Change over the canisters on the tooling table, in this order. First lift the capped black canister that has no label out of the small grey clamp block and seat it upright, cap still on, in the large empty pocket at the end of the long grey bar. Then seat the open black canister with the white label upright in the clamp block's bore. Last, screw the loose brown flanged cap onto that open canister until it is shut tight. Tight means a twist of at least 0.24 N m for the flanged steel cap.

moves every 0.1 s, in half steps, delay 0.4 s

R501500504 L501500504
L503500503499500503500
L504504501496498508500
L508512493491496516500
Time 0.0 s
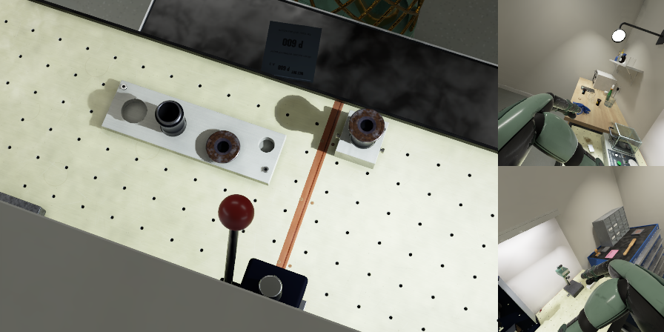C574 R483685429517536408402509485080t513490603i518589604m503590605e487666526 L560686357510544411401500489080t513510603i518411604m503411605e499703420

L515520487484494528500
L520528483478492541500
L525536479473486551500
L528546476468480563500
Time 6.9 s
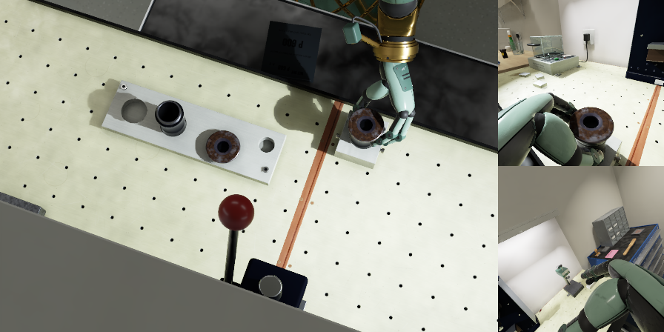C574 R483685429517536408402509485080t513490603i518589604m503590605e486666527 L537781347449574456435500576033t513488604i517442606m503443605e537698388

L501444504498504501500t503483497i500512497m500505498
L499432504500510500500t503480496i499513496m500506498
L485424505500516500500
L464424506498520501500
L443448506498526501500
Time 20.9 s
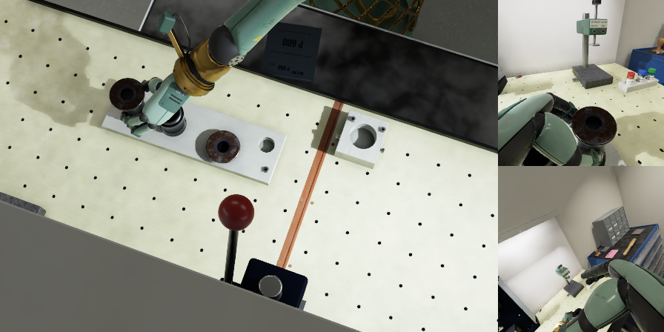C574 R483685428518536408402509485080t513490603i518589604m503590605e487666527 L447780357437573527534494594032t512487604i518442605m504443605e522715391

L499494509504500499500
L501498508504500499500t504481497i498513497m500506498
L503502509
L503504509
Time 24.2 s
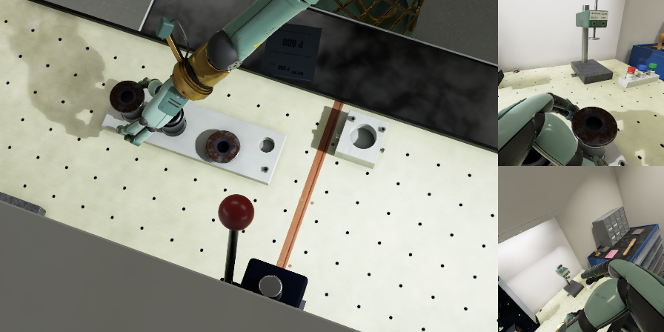C574 R483685429517536408402509485080t513490603i518589604m503590605e487666526 L447782357438573529534492594063t513499604i517422606m503423605e523720390

L535466511499476504500
L537474511497468505500
L538484513495464504500
L539494516495464504500
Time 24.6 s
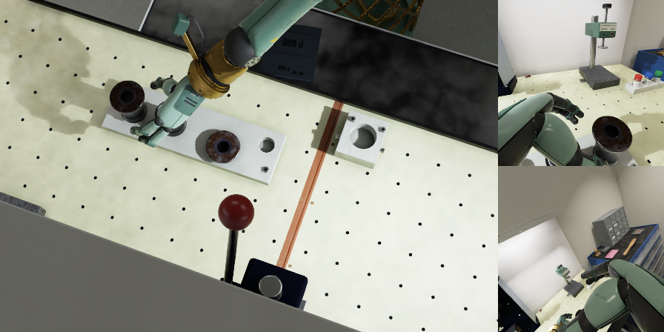C574 R483685428518536408402509485080t513490603i518589604m503590605e487666527 L455775355436572525529493595063t513498604i517423606m503423605e526707390

L542500520496464506500
L541504520496464506500
L535504518496464506500
L527508516495464504500
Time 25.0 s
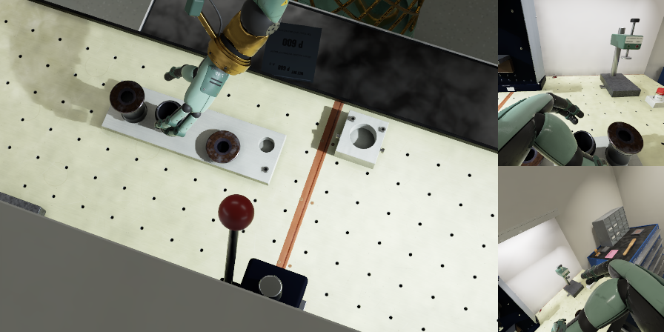C574 R482685429518536408402509485080t513490603i518589604m503590605e487666526 L463771356429570506504496600063t513498604i517423606m503423605e518695399

L517516513495464504500
L508518510497470505500
L497516503497478503500
L494512502498486501500
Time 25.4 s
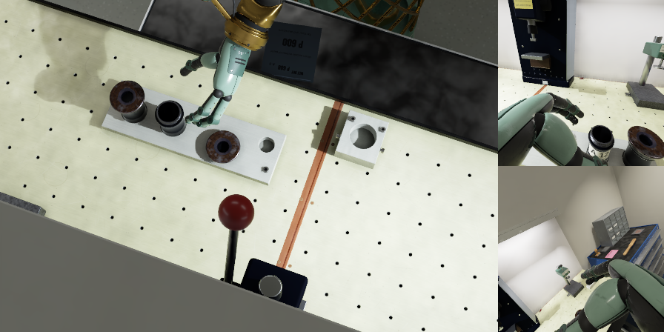C574 R483685429517536408402509485080t513490603i518589604m503590605e487666526 L471771358427567483477499597063t513498604i517423606m503423605e510695408

hold
L501500502
hold
hold
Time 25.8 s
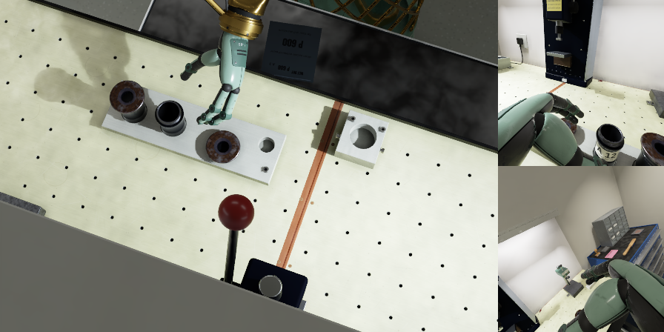C574 R482685429517536408402509485080t513490603i518589604m503590605e487666526 L471775358430564469460500592063t513498604i517423606m503423605e505698412

hold
hold
L500500500
hold
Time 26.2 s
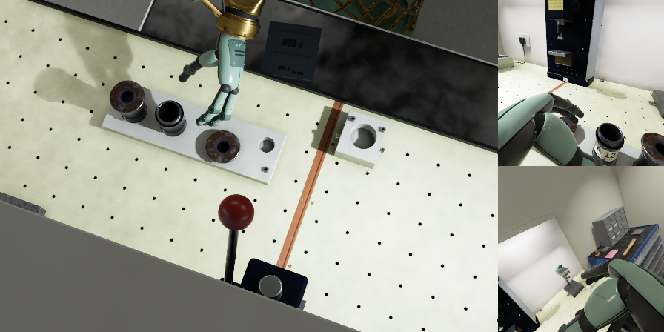C574 R483685429517536408402509485080t513490603i518589604m503590605e487666526 L471775358430564469459500591063t513498604i517423606m503423605e504700413

hold
hold
L485514494t500494500i500504500m500505500
L470528485501498502500
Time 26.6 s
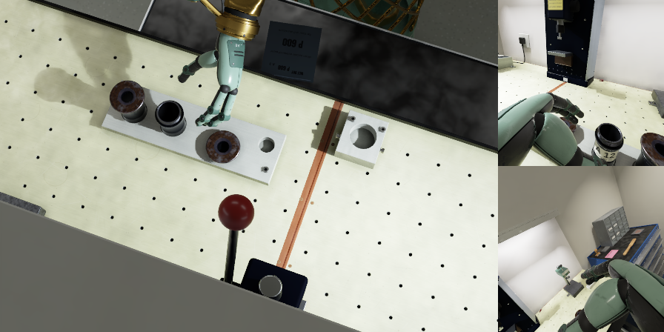C574 R483685429517536408402509485080t513490603i518589604m503590605e487666526 L471775358430564469459500591063t513498604i517423606m503423605e504700413

L465532482t500494500m500505500
L468530486t500494500i500504500m500505500
L481518494t500495500m500505500
Lt500495500i500504500m500505500
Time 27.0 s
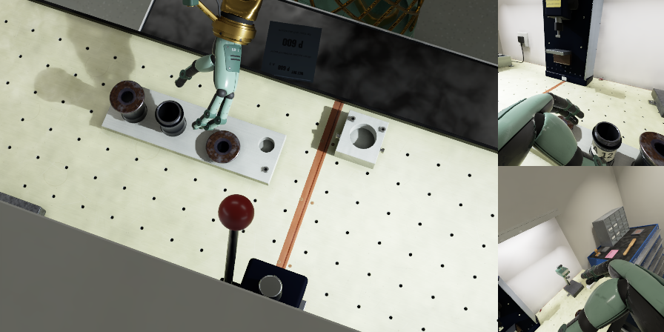C574 R483685429517536408402509485080t513490603i518589604m503590605e487666526 L467778356430564468459500591056t513495604i517425606m503427605e503704412

Lt500496500i500504500m500505500
Lt500496500i500504500m500505500
Lt500496500i500504500m500505500
Lt500502500i500505500m500505500
